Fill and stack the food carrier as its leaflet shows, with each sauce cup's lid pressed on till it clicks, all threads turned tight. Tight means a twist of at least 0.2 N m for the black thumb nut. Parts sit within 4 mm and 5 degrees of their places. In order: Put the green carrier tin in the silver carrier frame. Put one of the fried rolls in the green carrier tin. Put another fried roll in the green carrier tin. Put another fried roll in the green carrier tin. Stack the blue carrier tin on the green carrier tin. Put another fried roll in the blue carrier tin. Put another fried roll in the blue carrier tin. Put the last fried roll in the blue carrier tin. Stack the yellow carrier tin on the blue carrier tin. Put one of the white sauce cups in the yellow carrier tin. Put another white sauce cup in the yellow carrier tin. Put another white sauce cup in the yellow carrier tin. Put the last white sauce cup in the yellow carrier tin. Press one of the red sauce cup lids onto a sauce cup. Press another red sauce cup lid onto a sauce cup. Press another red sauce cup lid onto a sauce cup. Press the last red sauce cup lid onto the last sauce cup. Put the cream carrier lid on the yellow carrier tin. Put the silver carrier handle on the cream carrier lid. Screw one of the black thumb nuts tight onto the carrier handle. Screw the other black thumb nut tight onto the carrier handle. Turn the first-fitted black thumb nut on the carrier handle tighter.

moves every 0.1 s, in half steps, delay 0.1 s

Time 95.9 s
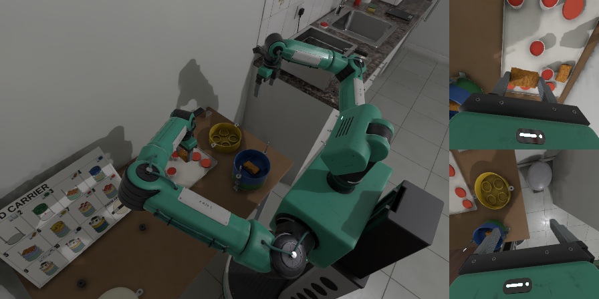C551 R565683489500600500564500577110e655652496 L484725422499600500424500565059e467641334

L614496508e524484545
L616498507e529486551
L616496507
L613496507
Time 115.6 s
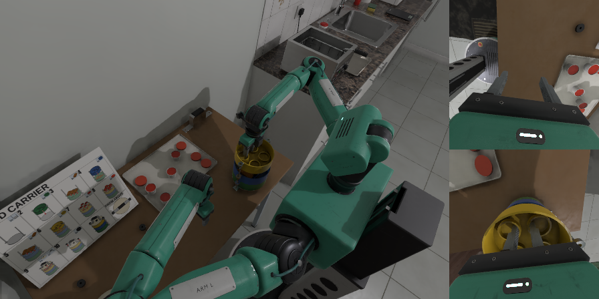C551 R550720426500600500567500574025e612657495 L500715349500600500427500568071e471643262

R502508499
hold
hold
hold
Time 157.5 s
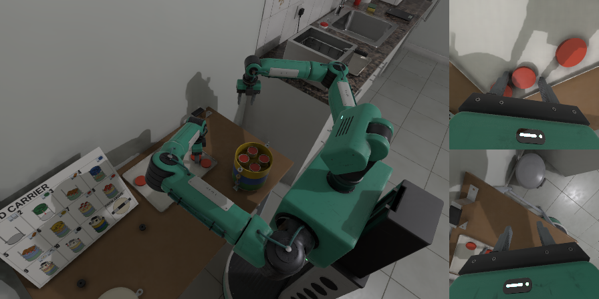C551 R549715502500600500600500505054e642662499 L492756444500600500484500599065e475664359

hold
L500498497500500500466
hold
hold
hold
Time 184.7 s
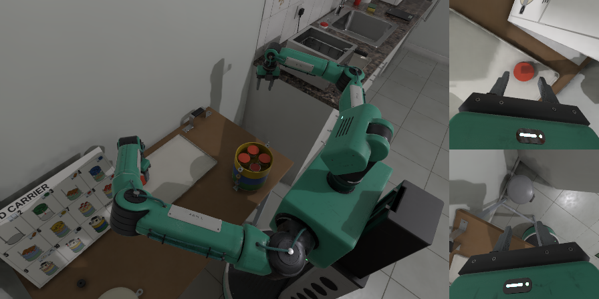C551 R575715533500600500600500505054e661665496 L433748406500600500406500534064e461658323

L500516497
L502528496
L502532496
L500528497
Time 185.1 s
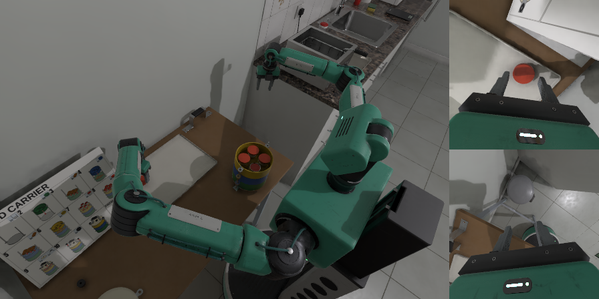C551 R575715533500600500600500505054e661665496 L433753406500600500406500534064e460660324

L500516497
hold
hold
L502498499500500500466
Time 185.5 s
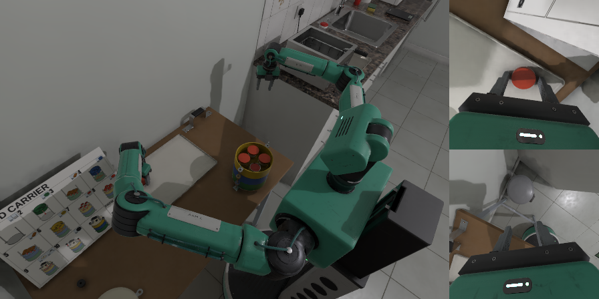C551 R575715533500600500600500505054e661665496 L433756406500600500406500534064e460662325

hold
hold
L500498497
L500492497
L502468496
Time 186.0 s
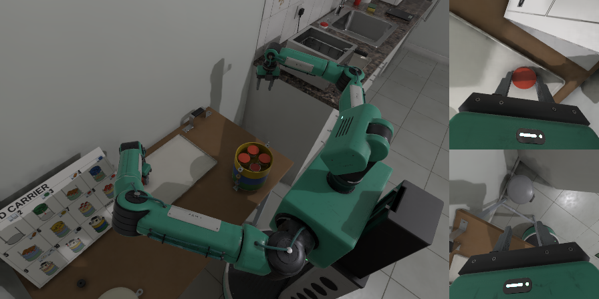C551 R575715533500600500600500505054e661665496 L433756406500600500406500534051e460662325

L509442498502504499500
L530422500502518499500
L554414502502534499500e505450481
L578428503503550498500e505458484
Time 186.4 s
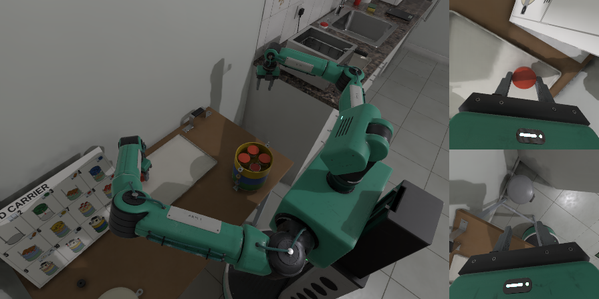C551 R575715533500600500600500505054e661665496 L437743406500600501410500543051e461653320

L598448503503562498500e505470486
L606460504503566498500e505478494
L608462506502568496500e504484499
L610464506501568494500e504488509
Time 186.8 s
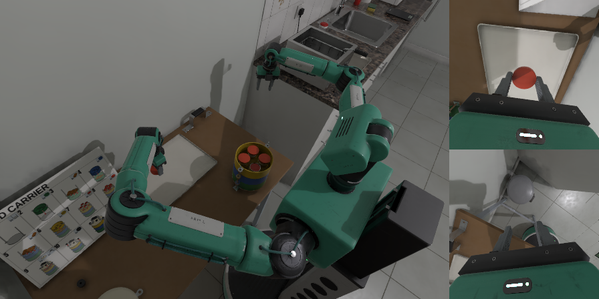C551 R575715533500600500600500505054e661665496 L458731408502600503439499579051e462646317

L610464506502568493500e505486514
L611464504501570494500
L608464503501568494500
L611462504501568494500
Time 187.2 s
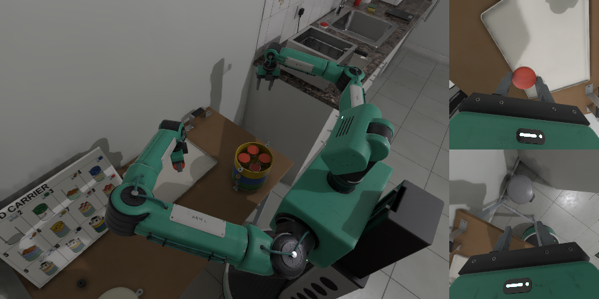C551 R575715533500600500600500505054e661665496 L482723409507600501488499599051e463643320

L610462502498568494500
L610462502498570494500e518486549
L609464505498570494500e521484554
L607464502496566495500
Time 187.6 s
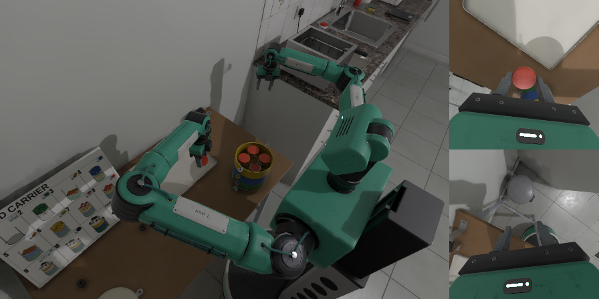C551 R575715533500600500600500505054e661665496 L506715411510599496540500592051e467639330

L607464502496566495500
L607462502498568497500
L606464500498568497500e537488572
L607464502496568498500e545486576
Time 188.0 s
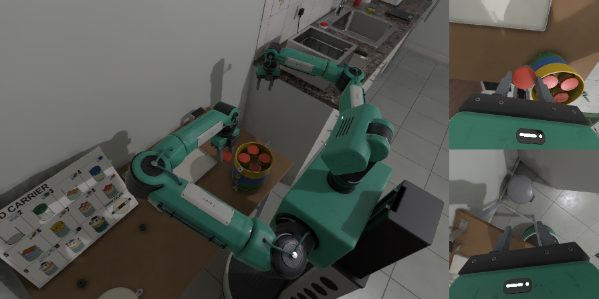C551 R575715533500600500600500505054e661665496 L530707412508599489580500560051e474636345

L604472501495566496500e551494580
L595504503496562498500e548510579
L578538501497552500500e541526574
L549554498497532500500e527530552
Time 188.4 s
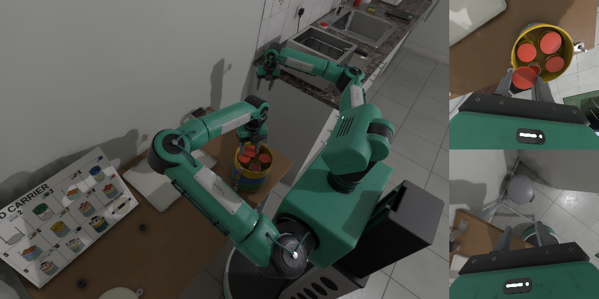C551 R575715533500600500600500505054e661665496 L550704413503598483598500520051e482636358

L519550498499512498500
L503528498
L499508496
L500500497
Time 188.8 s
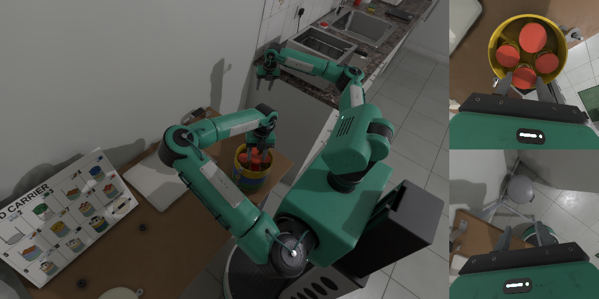C551 R575715533500600500600500505054e660665496 L556714413501598481600500505051e485641365

hold
hold
hold
L501500492
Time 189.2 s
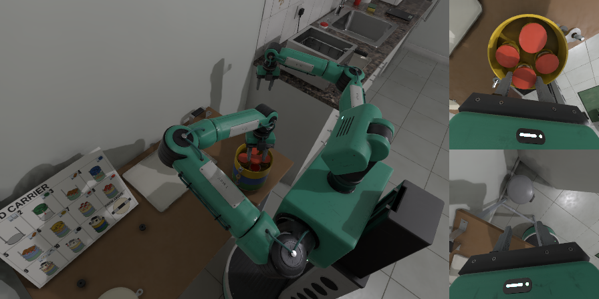C551 R575715533500600500600500505054e661665496 L556714413501598481600500505051e486641365

L503500488
L502502483
L501506482
L499512486
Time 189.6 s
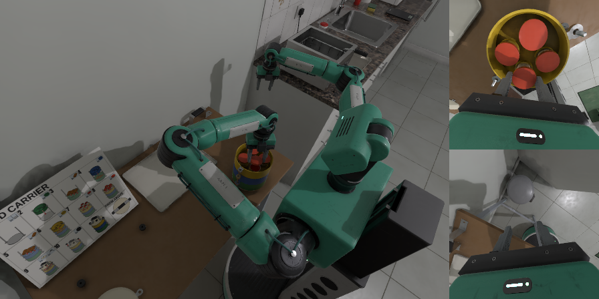C551 R575715533500600500600500505054e661665496 L557715411501598481600500505051e485641364

L500516493
L501520494
L502518496
L501510494
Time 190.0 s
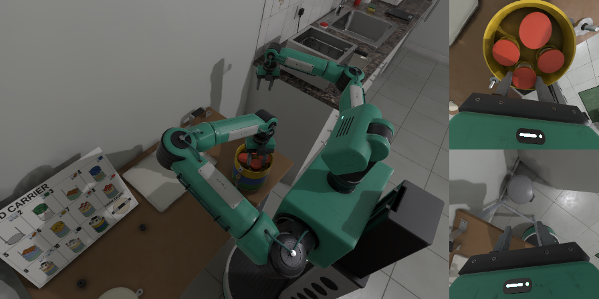C551 R575715533500600500600500505054e661665496 L557719410501598481600500505051e484644365

L500504493
L500502493
L501500492
L500502493
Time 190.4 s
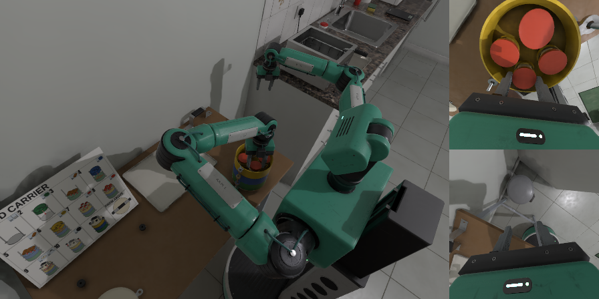C551 R575715533500600500600500505054e661665496 L557720409501598481600500505051e484644365

L499504496
L500506497
L502508499
L502512499
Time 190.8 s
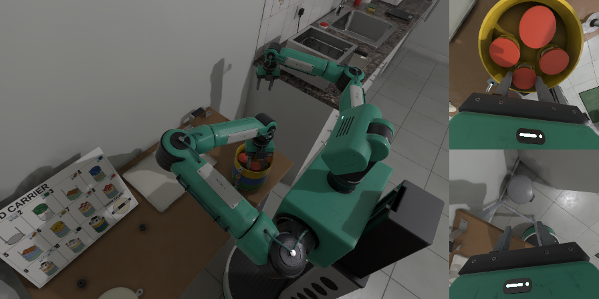C551 R575715533500600500600500505054e661665496 L557721409501598482600500505051e484645365

L499512498
L499514498
L499518498
hold
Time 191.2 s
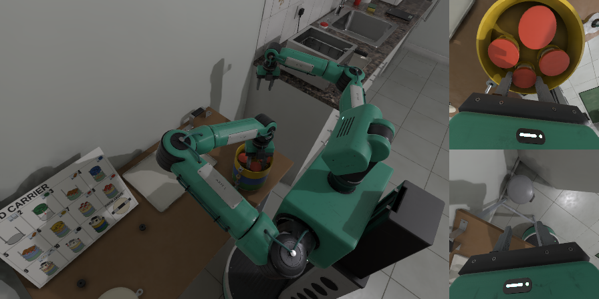C551 R575715533500600500600500505054e660665496 L557722409501598481600500505051e484645365

hold
L499508498
L499502498
L499500498
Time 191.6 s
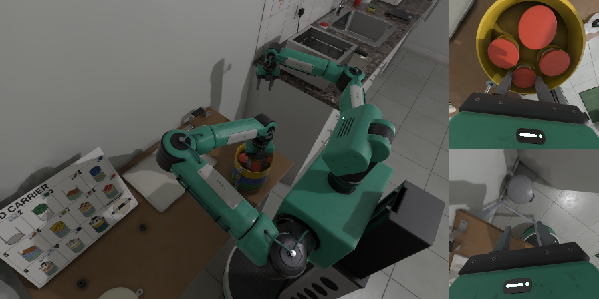C551 R575715533500600500600500505054e660665496 L557722409501598481600499505051e484646365

hold
hold
hold
L500500497501500502510
L500500497501500502509
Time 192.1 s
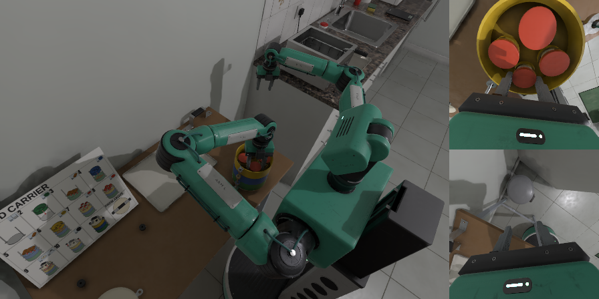C551 R575715533500600500600500505054e660665496 L557722409501598481600500505051e484645365

L500500497
hold
L500494497
L499468496e502480493
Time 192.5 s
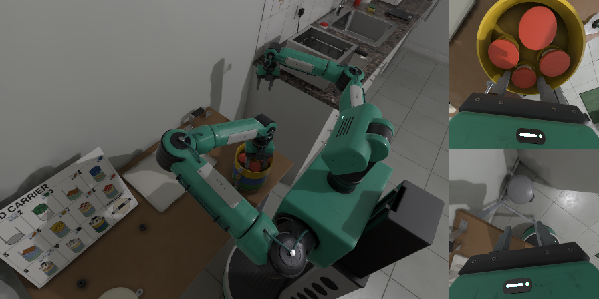C551 R575715533500600500600500505054e661665496 L557722409501598482600500505060e484645365

L496440491500496500500e498466481
L479424473500480500500e478458451
L461426452502460499500e463456422
L441458432503444500500
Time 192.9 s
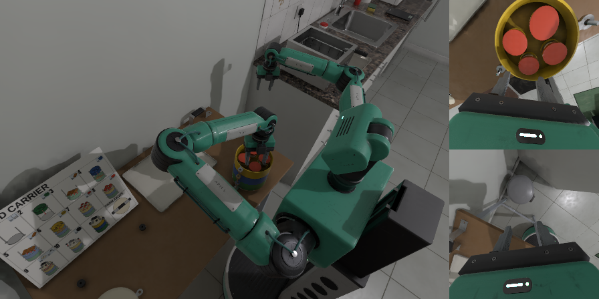C551 R575715533500600500600500505054e661665496 L552708404504598483598500521060e480636354

L428494419503434500500
L425516414503430500500e443500372
L425524414503428500500e453502365
L426524416502428503500e461512364
